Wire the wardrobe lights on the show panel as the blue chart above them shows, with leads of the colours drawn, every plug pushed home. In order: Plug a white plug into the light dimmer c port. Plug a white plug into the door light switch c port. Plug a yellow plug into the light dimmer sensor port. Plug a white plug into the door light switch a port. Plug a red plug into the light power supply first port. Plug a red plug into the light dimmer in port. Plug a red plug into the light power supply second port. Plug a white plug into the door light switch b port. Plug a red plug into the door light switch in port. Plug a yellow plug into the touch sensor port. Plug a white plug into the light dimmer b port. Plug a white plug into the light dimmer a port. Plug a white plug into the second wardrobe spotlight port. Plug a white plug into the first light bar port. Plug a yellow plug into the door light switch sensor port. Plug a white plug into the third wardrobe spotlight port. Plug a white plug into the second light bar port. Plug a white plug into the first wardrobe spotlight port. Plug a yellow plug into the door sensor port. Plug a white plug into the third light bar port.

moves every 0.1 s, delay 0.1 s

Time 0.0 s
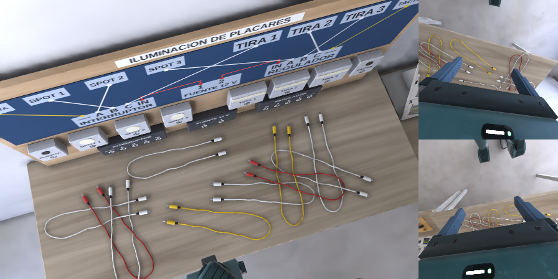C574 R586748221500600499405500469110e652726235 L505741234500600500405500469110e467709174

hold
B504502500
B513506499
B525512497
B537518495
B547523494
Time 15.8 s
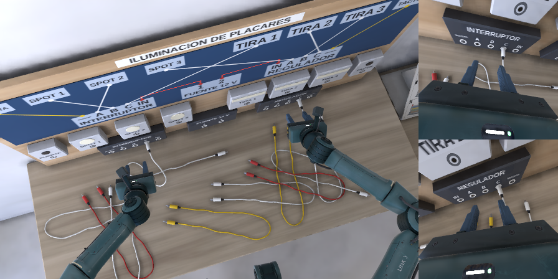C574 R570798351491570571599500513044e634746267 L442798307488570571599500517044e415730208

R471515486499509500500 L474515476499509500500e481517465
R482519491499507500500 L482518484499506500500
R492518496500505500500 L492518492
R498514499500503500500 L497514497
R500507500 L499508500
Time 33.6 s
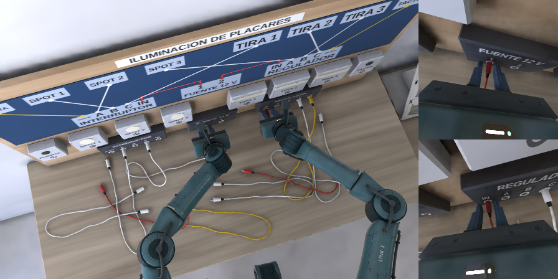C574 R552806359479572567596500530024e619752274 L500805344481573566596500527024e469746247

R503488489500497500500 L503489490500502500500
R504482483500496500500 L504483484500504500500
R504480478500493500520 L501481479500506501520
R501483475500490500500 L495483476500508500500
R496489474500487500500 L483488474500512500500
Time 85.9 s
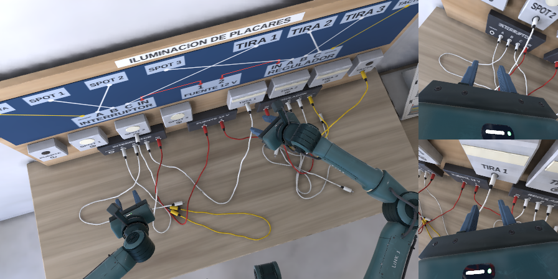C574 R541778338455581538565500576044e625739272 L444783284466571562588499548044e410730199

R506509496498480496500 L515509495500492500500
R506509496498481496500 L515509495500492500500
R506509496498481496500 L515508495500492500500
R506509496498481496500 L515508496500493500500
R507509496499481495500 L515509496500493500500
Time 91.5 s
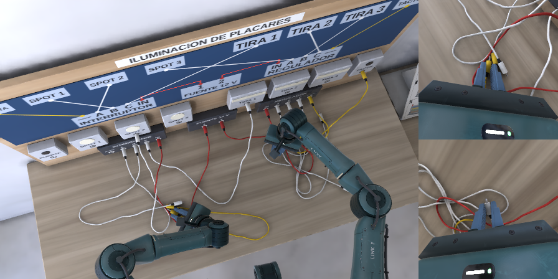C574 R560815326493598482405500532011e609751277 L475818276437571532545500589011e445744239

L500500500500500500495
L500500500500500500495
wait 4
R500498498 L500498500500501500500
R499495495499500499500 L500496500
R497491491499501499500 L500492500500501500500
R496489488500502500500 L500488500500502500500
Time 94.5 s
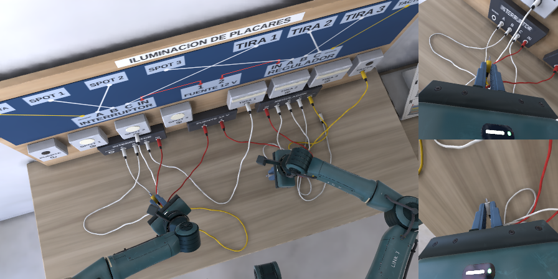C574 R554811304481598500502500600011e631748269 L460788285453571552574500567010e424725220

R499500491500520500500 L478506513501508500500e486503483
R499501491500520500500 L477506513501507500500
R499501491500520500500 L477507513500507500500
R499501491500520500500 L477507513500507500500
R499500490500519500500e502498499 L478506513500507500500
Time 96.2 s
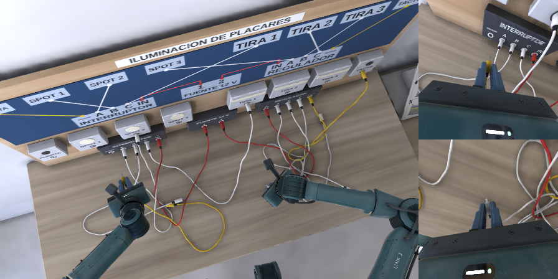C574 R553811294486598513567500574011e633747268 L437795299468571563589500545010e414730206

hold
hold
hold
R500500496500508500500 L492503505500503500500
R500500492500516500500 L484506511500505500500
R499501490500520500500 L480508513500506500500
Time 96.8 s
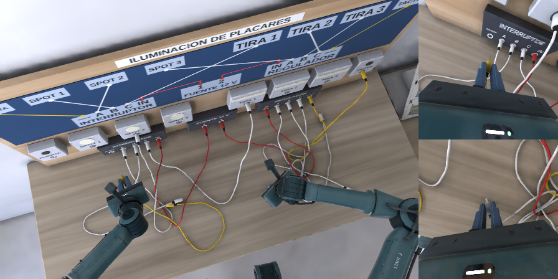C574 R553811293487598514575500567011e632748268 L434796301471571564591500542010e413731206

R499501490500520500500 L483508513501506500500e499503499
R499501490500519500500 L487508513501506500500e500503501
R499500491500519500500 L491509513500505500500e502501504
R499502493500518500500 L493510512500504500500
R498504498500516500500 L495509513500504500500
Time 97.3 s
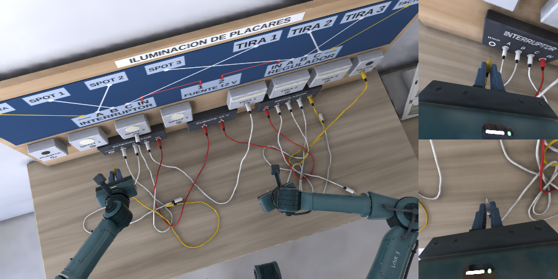C574 R553812288493598518593500537011e630749269 L428801308477571567594500533010e414733207

R496507506500510500500 L497509511500504500500
R495510514500505500500 L497508510500503500500
R495513517500502500500 L498507508500502500500
R495513516 L498505507500502500500
R496511511 L499504505
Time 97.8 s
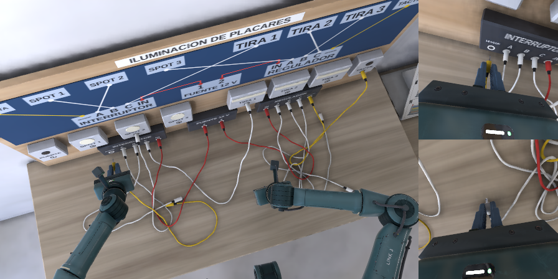C574 R550817294495598518596499528011e626752271 L426805313481571568596500528010e415735210

R499507506501500500514 L499503503500501500500
hold
R500502501
hold
R499500500500500501497
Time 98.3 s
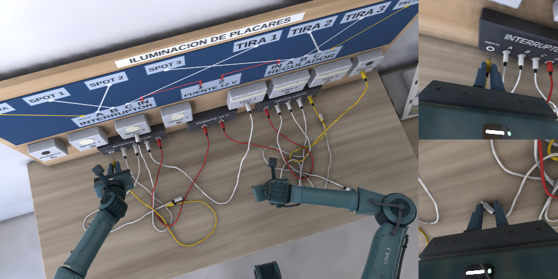C574 R550819296495598519596499527025e625753271 L426806313481571568596500527010e415735211

R500499500502500501500
R500499500505500502500
R501499500510500502500
R501500500513500503500
R501499500516500505500
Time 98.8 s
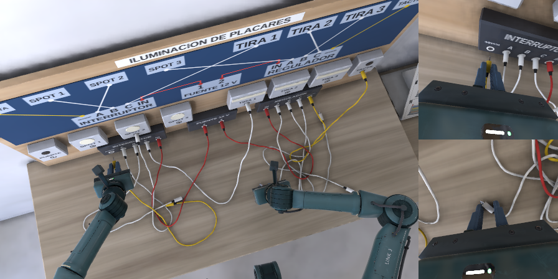C574 R550819296492595531596499528024e628753270 L426806313481571568596500527010e415735211

R500499499517500505500e510504494
R501499499518500505500
R500499499518500505500
R500499499517500505500
R500499499515500505500
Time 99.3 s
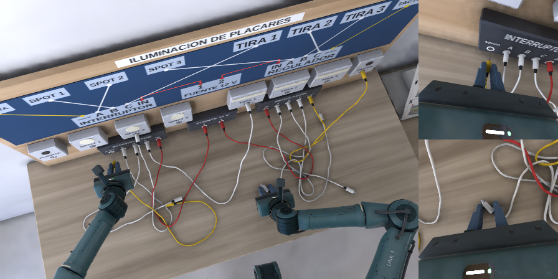C574 R550818295484580558596499527023e632757266 L426806313481571568596500527010e415735211

R500499499512500504500
R500499499508500502500
hold
hold
hold
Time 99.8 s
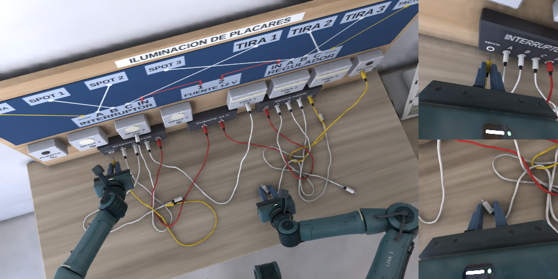C574 R550818295481571568596500527023e633760265 L426806313481571568596500527010e415735211

hold
hold
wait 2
R498500499502499501500e492481509
R496500498503499502500e482461518
R486501493502498504500e461443527
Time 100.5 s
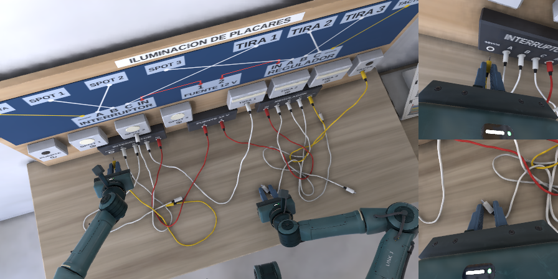C574 R550818295480570569596500528022e630753269 L426806313481571568596500527010e415735211

R488502493501499503500e442429526
R504498503503501500500e438424515
R513497508503503498500e461449504
R509498506502502499503e485480500 L500500500
hold
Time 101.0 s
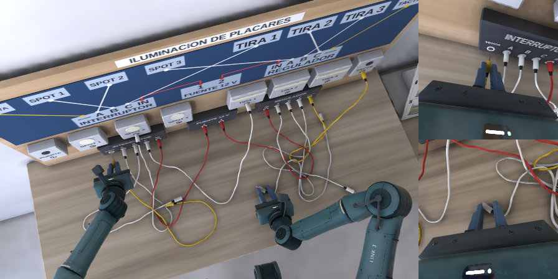C574 R550817295480566572596500527022e608726276 L426806313481571568596500527010e415735211

hold
R500500500499500499475
hold
hold
hold
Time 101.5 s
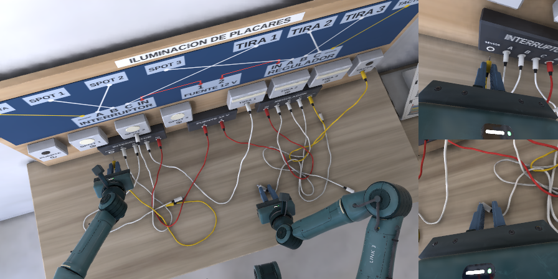C574 R550817295480566572596500527011e608725276 L426806313481571568596500527010e416735211

hold
R500499500
R500494500e507499498
R500485501499500500500e517497495
R500475501498500499500e526493492
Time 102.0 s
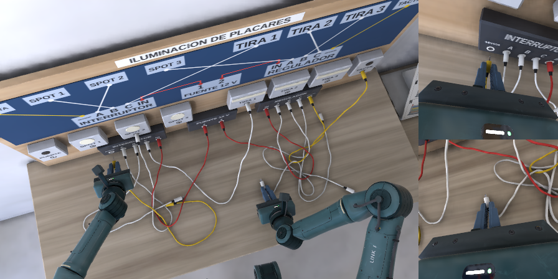C574 R550815295480567572596500527006e612725275 L426806313481571568596500527010e415735211

R499468501497500499500e528493489
R497466502497500499500e526495489
R489468505497500499500e515499494
R478473509e500502501
R467479514498500500500e482502507
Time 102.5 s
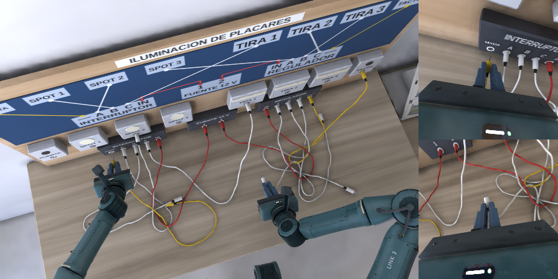C574 R547799297481571568596499527006e621723271 L426806313481571568596500527010e416735211

R459483517e469498510
R453484519e459493510
R451486519500500500500e456493508
R451486519499500500500e458495506
R452486518e459496503
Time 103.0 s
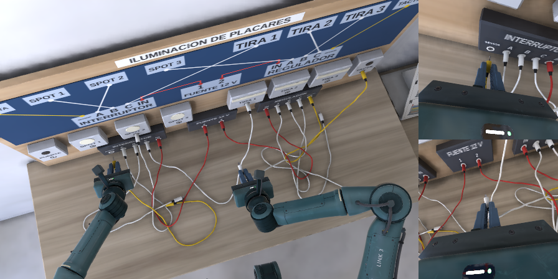C574 R524791307482572567596499527006e601720276 L426806313481571568596500527010e415735211

R452485519e458497501
R452485519
R452485519499500500500
R452486519
R455487521
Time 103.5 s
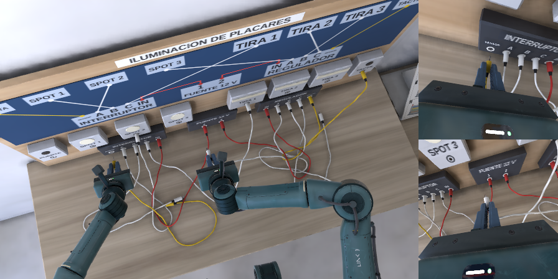C574 R499784317482573566596499527006e578721275 L426806313481571568596500527010e415735211

R461490522
R470492524
R480496526
R489498523
R495500517
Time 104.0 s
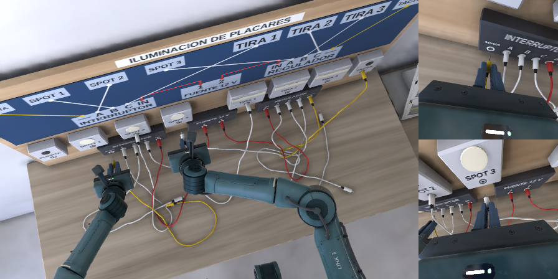C574 R483780329482573566596499527006e563727272 L426806313481571568596500527010e415735211

R498500509
R500500504500500500500
hold
hold
hold
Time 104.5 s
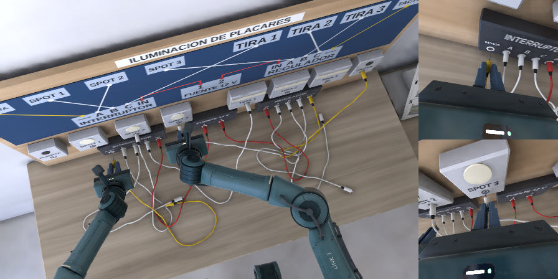C574 R482780333482573566596500527006e562728272 L426806313481571568596500527010e416735211

R500500500 L499500502
R500500500499500501500 L498500504499500500500
R500500499 L497500507498500500500
R500499499 L497499510498500500500
R500498498501500500500 L496499511
R501498498 L497499511
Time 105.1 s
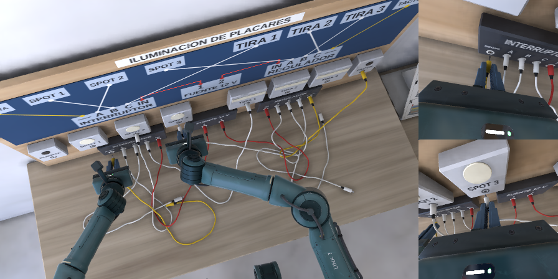C574 R482780333481573566596501527006e563727272 L425806317481572566596500527010e418735215

R501498498501501500500 L496500512
R501497499 L497499513
R501497498501501500500 L497499512
R501497499502502500500 L497499511
R501498500
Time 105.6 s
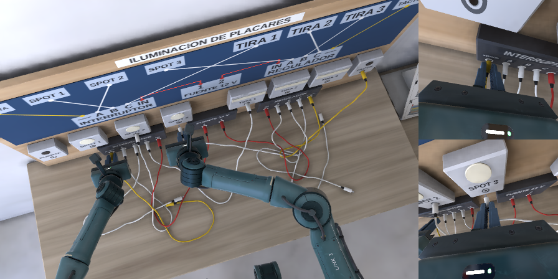C574 R483778331482572567597500526006e563726272 L424806321481573565596500527010e420736218

R500498501501501501500 L498499504
L499499502e500496499
R500499501500501500500 L500499500
hold
hold
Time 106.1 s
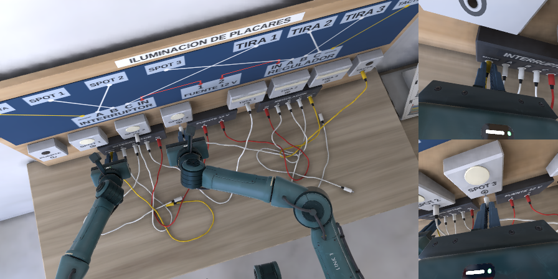C574 R483777332483571569597500524006e563725272 L424806321481573566596500527010e420735218

R500500500
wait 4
R501500499
hold
hold
R500500500
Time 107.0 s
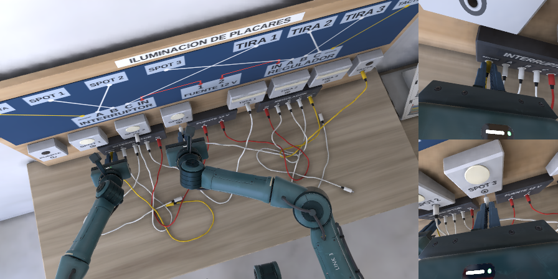C574 R483777331483571569597500523006e563725272 L424806321481573566596500527010e420735218

hold
R499500501
R499501503
R499501505
R499500506
R498499506
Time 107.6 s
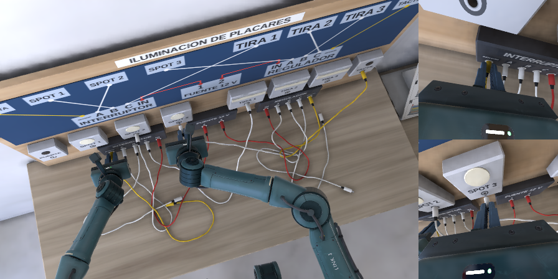C574 R483778333483571569597500524006e562726272 L424806321481573566596500527010e420735218

R498499506501500500500
R498500505
R499500505
hold
hold
R500499505
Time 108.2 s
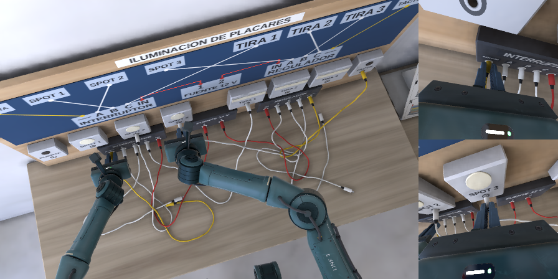C574 R482778334484571569597500524005e561727271 L424806321481573566596500527010e420735218

R499499507
R499499509
R499499511
R499499510
hold
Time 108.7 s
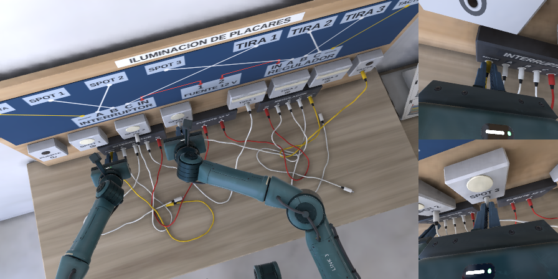C574 R481777336484572568597500524005e560728271 L424806321481573566596500527010e420735218

R500499507
R501499505
R501499503
R502499501
L500499500
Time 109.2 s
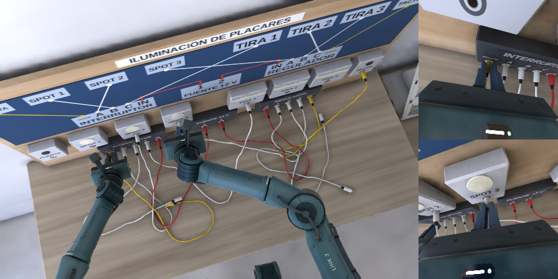C574 R481777335483571569597500524005e561728271 L424806321481573566596500527010e420735218

hold
hold
R501499501500500500518 L500499500500500500514
hold
hold
hold
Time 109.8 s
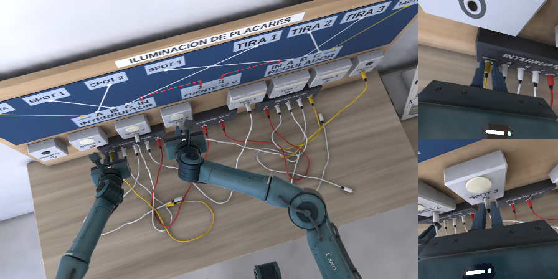C574 R482777336483570569597500524021e561727272 L424805321481573566596500527024e420734218

hold
hold
R501499498 L500498499500501500500
R502496494 L501494497
R504492489 L502487494500502500500
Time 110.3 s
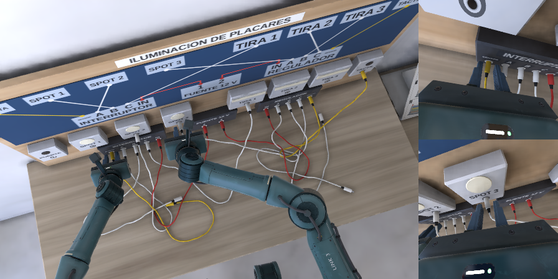C574 R482777335483570569597500524023e562727272 L424805321482573566596500526024e420734217

R505486481e510482499 L503478490500503500500
R509484478500500500520 L503471487500504500500
R516485481 L505466485500505500500
R526490489500501500500 L507467485500506500520
R537497501 L510471485500508500500
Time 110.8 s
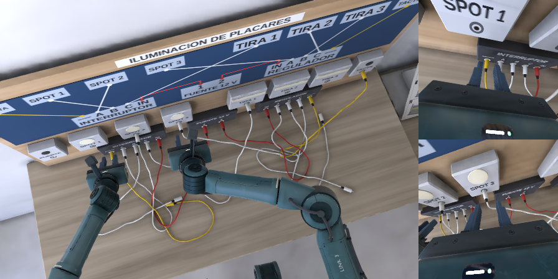C574 R487770326483570569597500524041e571718272 L425792315486572568598500520025e415727208

R545503509 L514479486500510500500e494489483
R550506514500501500500 L518487487500512500500
R551506516 L522494489500515500500
R552507517500502500500 L524498489500516500500
R552507516e544501499 L525500489500517500500
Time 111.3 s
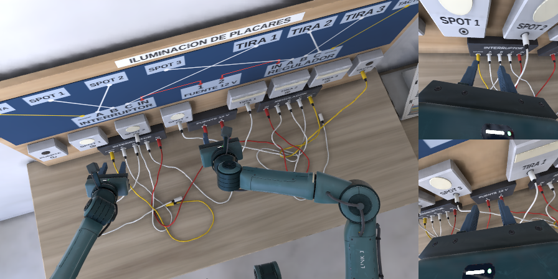C574 R512772331484570570598500522043e594717275 L434783308501572569600500499044e412725200

R552507516e542501496 L526500489500517500500
R551506516499501499500 L525501488500517500500
R552507516 L526501488500517500500
R552506516500501500500 L526500489500517499500
R553507516500502500500e538507489 L526500489500517499500
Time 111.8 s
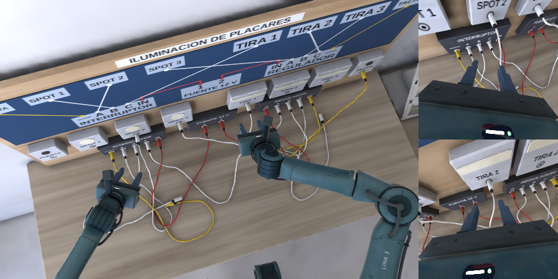C574 R539775339486571569598500520043e617720272 L448783302521572566595500469044e410727197

R552507516e535505487 L525500488500517500500
R551506516500501500500 L525501488500517500500
R552507516500501500500 L526501488500518500500
R552507516 L526501488500517500500
R552507516500502500500e526508485 L525500488500517500500
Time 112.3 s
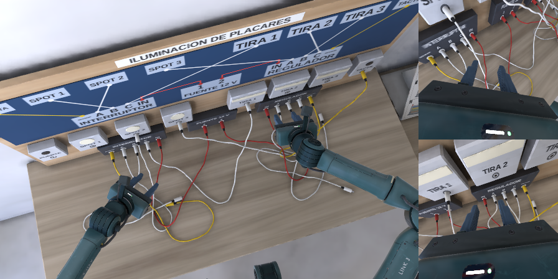C574 R566779348487570570598500518043e634725264 L461783296541572557581500441044e409731197

R552507515e523507485 L525500488500517499500
R552506515e521509486 L524501488500517499500
R552507516500501500500e518508487 L524502489500517500500
R547510515 L521507491501516500500
R539516512500501500500 L515516493500514500500
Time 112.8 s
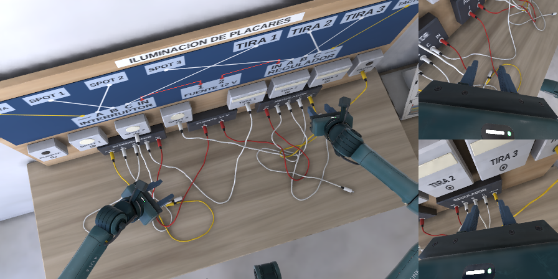C574 R593782356488570570599500516043e644729257 L474784289556571542560500420044e410735200

R529525508 L509525495500513499500
R515532505 L505532498500512500500
R506539503 L501537499500510500500e504517511
R500540502 L500535500500509500500
R500535500e496517506 L500529500500507500500
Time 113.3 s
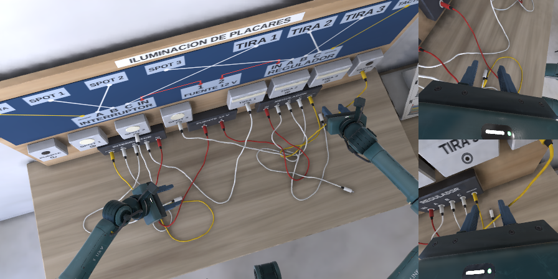C574 R603798359489571570599500516043e644735258 L477799288564571529541500409044e412743206

R500525500 L500521500500505500500
R500514500 L500511500500503500500
R499506499 L500505499
hold
hold
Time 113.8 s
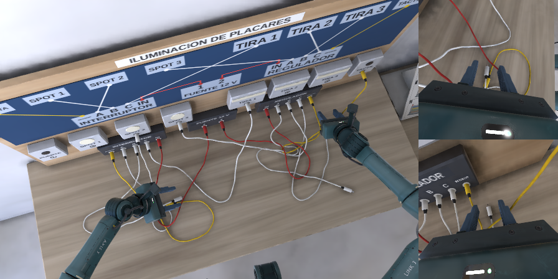C574 R603807358489570570599500516043e644739259 L477807287566571525535500406044e413747207

hold
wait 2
R499500501500499500474 L500500501499499502476
R499501501500497499500 L500501501498498505500
R499501501500495499500 L500501501497498508500
R499502500500496500500 L500501501497497509500
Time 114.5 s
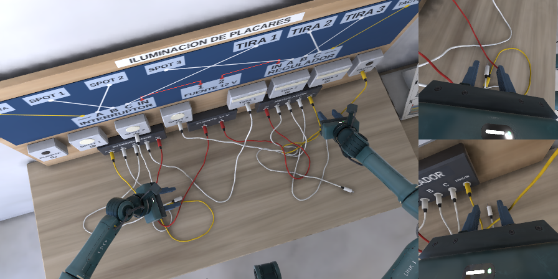C574 R603808359487571570598499518029e643739259 L477807288562574524537500407031e414744209

R499505500500498500500 L501501500497498507500
R499510500 L500504500498499504500
R500515500 L500511500
R500518500 L500517500
R500518500 L500519500
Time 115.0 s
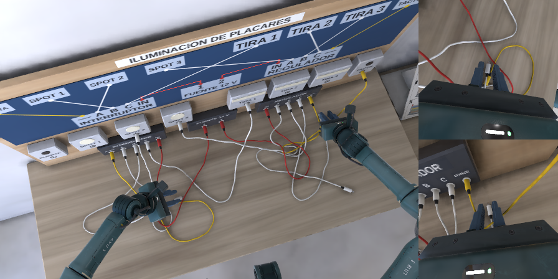C574 R603812358485571569598499521018e642742260 L477810288555580523539500408020e415743211

R500515500 L500517501
R500510500 L500513500
R500507500 L500509500
hold
R500502500
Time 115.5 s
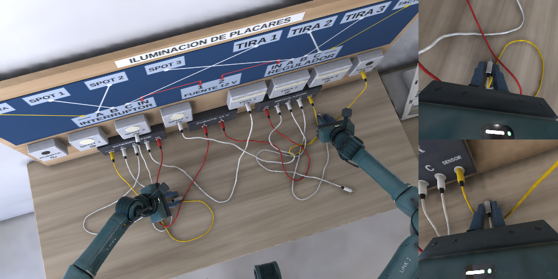C574 R603818359485571569598500521017e641744261 L477817288555580523539500408020e416746212

hold
hold
hold
hold
L500502500
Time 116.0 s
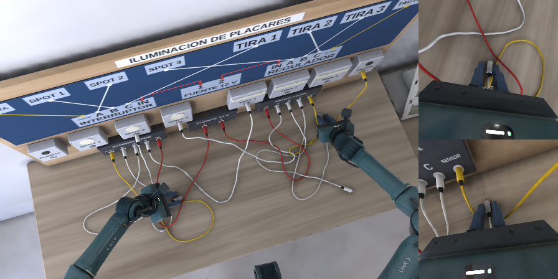C574 R603818359485571569598499521017e641744261 L477817288555580523539500408020e416746212

L500503500501500498500
L500503500
L500504500501500498500
hold
R500500501500500500491 L500503500500500500479
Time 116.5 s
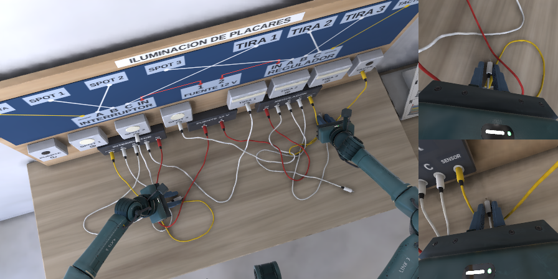C574 R603818358485571569598499521017e641744261 L477817288558578524539500408021e415748211

R500501501500500500491
R500501500500500500492
R500501500500500500494
R500501500499500500494
R500501501499500500495
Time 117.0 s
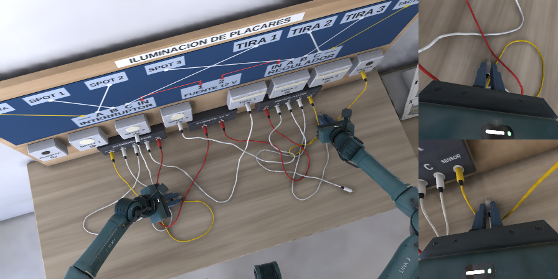C574 R603818358485571569598500521011e641744261 L477817288558578524539500408011e415748211

hold
hold
hold
R500501500
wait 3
R500498500 L499497500500498500500e499494499
